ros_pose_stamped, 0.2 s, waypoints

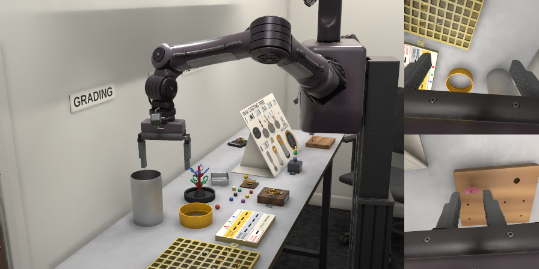R 69 -717 72, 0 1 -100, -26 -97 -1, 31. L 485 394 273, -1 0 -100, 100 0 -1, 110. Base. Camera 134 1566 696, 20 -94 -27, -98 -20 -2
right_pose: {position: {x: 0.0690, y: -0.7168, z: 0.0723}, orientation: {x: -0.992, y: 0.130, z: -0.001, w: 0.004}}
right_gripper: {position: 0.0309}
left_pose: {position: {x: 0.4846, y: 0.3944, z: 0.2734}, orientation: {x: -0.707, y: -0.707, z: 0.001, w: 0.003}}
left_gripper: {position: 0.1100}
base: {forward: 0.0000, left: 0.0000, turn_left: 0.000}

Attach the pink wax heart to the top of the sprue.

right_pose: {position: {x: 0.0686, y: -0.7171, z: 0.0618}, orientation: {x: -0.991, y: 0.132, z: -0.003, w: 0.001}}
left_pose: {position: {x: 0.4847, y: 0.3944, z: 0.2733}, orientation: {x: -0.707, y: -0.707, z: 0.001, w: 0.002}}
base: {forward: 0.0000, left: 0.0001, turn_left: 0.000}
